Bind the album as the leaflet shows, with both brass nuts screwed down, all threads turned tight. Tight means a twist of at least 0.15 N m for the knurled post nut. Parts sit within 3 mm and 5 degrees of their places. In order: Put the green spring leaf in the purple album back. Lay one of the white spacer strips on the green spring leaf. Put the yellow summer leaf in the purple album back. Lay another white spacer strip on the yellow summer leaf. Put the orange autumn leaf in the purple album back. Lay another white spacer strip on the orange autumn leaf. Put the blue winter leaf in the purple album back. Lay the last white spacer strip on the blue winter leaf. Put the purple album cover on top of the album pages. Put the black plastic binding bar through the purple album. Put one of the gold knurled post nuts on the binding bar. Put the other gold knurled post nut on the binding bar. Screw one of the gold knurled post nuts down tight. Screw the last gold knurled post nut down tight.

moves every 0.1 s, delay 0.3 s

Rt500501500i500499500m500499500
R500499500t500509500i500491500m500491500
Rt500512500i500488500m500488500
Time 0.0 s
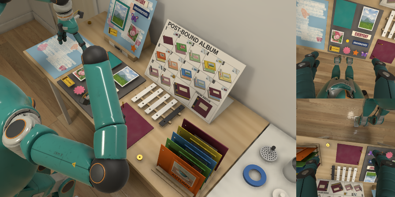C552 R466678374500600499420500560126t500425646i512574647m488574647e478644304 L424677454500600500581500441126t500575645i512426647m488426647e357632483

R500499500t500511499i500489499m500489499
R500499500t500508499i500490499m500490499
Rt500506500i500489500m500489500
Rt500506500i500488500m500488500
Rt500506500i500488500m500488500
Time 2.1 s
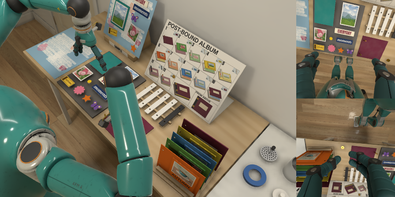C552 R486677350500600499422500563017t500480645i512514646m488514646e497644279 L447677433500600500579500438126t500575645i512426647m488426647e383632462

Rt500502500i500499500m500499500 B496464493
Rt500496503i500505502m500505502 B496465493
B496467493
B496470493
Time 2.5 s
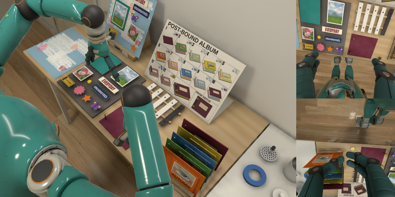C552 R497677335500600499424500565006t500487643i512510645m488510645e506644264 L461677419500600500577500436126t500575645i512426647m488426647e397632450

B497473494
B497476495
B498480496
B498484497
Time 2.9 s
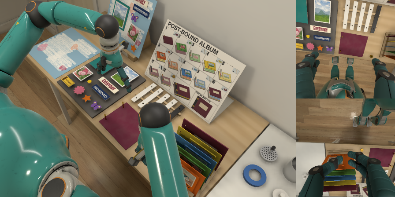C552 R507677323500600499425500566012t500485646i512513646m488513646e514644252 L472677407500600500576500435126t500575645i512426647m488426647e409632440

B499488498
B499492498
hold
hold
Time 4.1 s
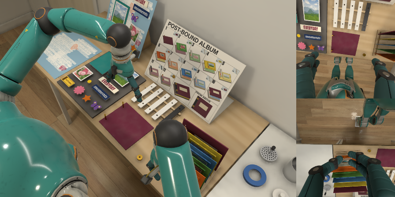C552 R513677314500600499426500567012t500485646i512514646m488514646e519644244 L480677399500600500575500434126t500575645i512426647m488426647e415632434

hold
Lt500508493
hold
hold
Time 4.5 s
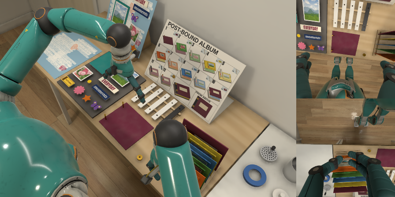C552 R513677314500600499426500567012t500485646i512514646m488514646e519644244 L480677399500600500575500434126t500598630i512403633m488403633e415632434

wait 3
R501500500500499500500
hold
R501501500500498501500
R502501500501497501500
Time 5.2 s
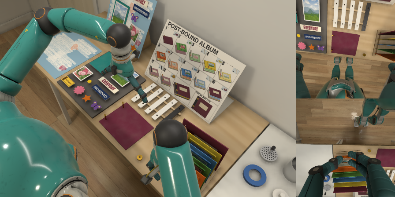C552 R513677314500600499426500567012t500485646i512514646m488514646e519644244 L480677399500600500575500434126t500602626i512398629m488398629e415632434

R502501500501497501500e501504500
R502501500500497501500e503505501
R502501501500496501500e502503501
R503501501501496501500e501503501
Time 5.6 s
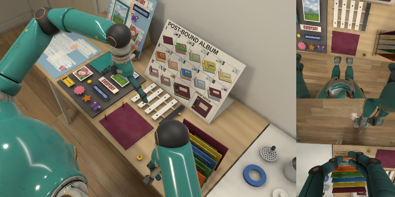C552 R514678314499600500424499565012t500485646i512514646m488514646e519645244 L480677399500600500575500434126t500602626i512398629m488398629e415632434

R503501501501496501500
R504501501501495501500
R504502501501494501500e502504501
R504501502501494501500e503505502
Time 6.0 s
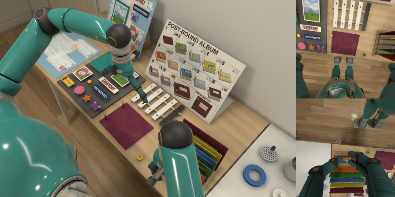C552 R515678314497600501420497560012t500485646i512514646m488514646e520646244 L480677399500600500575500434126t500602626i512398629m488398629e415632434

R504501502501494502500e503505502
R505502502501493502500e503505502
R505502502501492501500e503505502
R505502502501492501500e503505502
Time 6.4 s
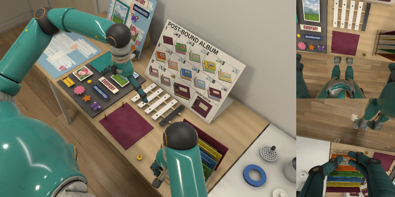C552 R517679315495600502415495553012t500485646i512514646m488514646e520648244 L480677399500600500575500434126t500602626i512398629m488398629e415632434

R505502503501492502500e503504502
R506502503502492502500e503504502
R506502503502492502500e504506503
R506502504502491501500e504505504
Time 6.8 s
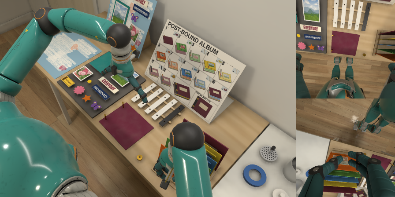C552 R519680316492600503410492542012t500485646i512514646m488514646e522650245 L480677399500600500575500434126t500602626i512398629m488398629e415632434

R506502504501490501500e504504504
R506502505502490502500e504504505
R506502505502490502500e504504504
R507501505502490501500e505504506
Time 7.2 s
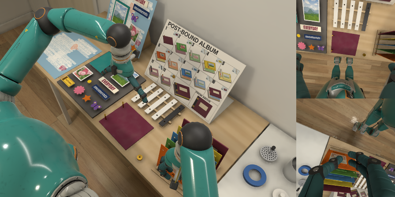C552 R521681317489599504405488530012t500485646i512514646m488514646e524652247 L480677399500600500575500434126t500602626i512398629m488398629e415632434

R507500506502490501500e505503506
R507501506502490502500e505503506
R506501506502489501500e504501506
R506501506502489501500e505502508
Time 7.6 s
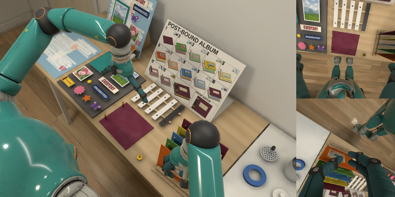C552 R524681319486599504402485516012t500485646i512514646m488514646e525653249 L480677399500600500575500434126t500602626i512398629m488398629e415632434

R506500506502489501500e505502507
R507499507502489501500e505500508
R507499507502490501500e504500506
R506499506502490501500e504500507
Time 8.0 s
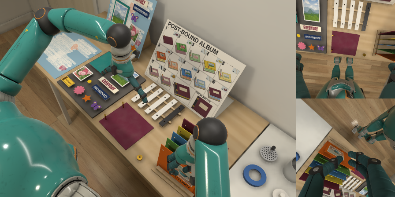C552 R527682322482598505402482497012t500485646i512514646m488514646e528654252 L479677399500600500575500434126t500602626i512398629m488398629e415632434

R506498506502489500500e504499507
R506498506502489500500e504498508
R506498506502490500500e503497507
R506498506502490500500e502496506
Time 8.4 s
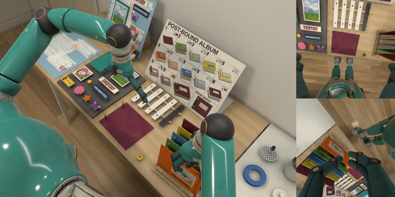C552 R530681325480598505404481481012t500485646i512514646m488514646e529654256 L480677399500600500575500434126t500602626i512398629m488398629e415632434

R505497505502490500500e502496506
R505496505502491500500e502496506
R505496505502491500500e502495506
R505496504501491500500e502495506
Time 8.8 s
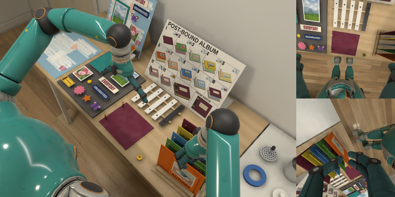C552 R532680328479598504408482465012t500485646i512514646m488514646e531652258 L480677399500600500575500434126t500602626i512398629m488398629e415632434

R505497503501491500500e501494505
R505497503502491500500e500495503
R505496503502492500500e500494504
R504495503501493500500e500493504
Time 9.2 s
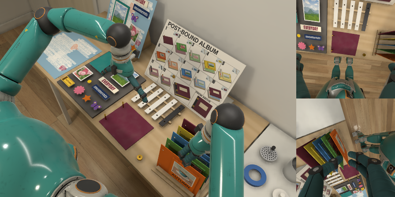C552 R534678329478597503413482454012t500485646i512514646m488514646e531651261 L480677399500600500575500434126t500602626i512398629m488398629e415632434

R504495502501493499500e500495503
R504496501501493499500e500495503
R504497501501494500500e500496502
R503496501501494500500e500495503
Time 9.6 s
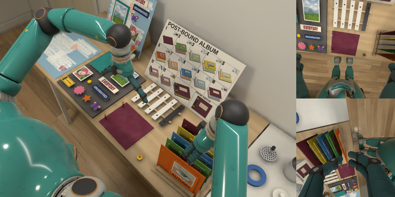C552 R537676331477597503421483442012t500485646i512514646m488514646e532648263 L480677399500600500575500434126t500602626i512398629m488398629e415632434

R503497501501495500500e500496503
R503496501501495500500
R503496500501495499500e499495501
R502497500501496499500e498494500
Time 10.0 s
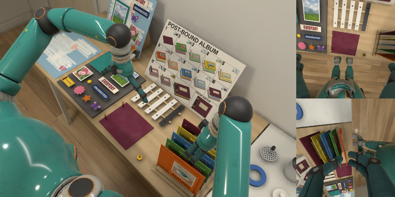C552 R538675331477597502427484434012t500485646i512514646m488514646e532646264 L480677399500600500575500434126t500602626i512398629m488398629e415632434

R502497500501497500500
R502498500501497500500
R502498500500497500500
R502499499500497500500e499496500
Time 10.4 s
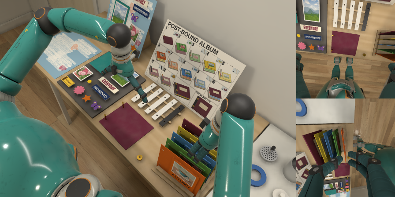C552 R539674331478597502431486429012t500485646i512514646m488514646e531645264 L479677399500600500575500434126t500602626i512398629m488398629e415632434

R501498500e498495499
hold
R500500500500499500500
hold
